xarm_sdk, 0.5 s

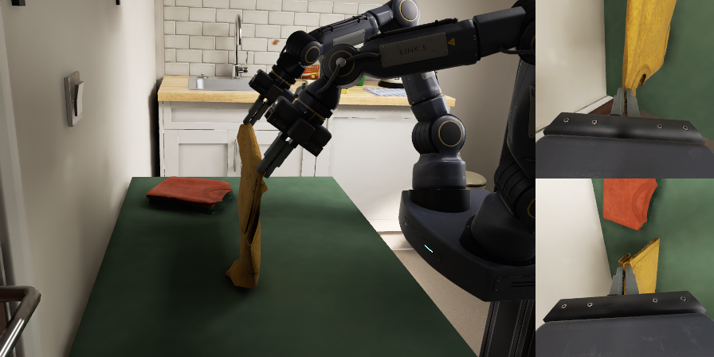R 580 -190 277, 56 -2 -83, -82 3 -56, 3. L 594 202 277, 57 -2 -82, -82 3 -57, 3. Base. Camera 726 1060 551, -15 -94 -32, -99 14 4
right.set_servo_cartesian([580.2, -190.1, 277.5, -145.6, 0.0, -92.1])
right.set_gripper_position(25)
left.set_servo_cartesian([594.1, 201.7, 277.4, -145.4, 0.0, -92.0])
left.set_gripper_position(23)
base.move(0.0, 0.0, 0.0)

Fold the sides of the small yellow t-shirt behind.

right.set_servo_cartesian([524.0, -193.4, 216.1, -150.7, 0.0, -92.1])
right.set_gripper_position(0)
left.set_servo_cartesian([536.9, 198.5, 215.5, -150.3, 0.0, -92.0])
left.set_gripper_position(0)
base.move(0.1, 0.0, 0.0)
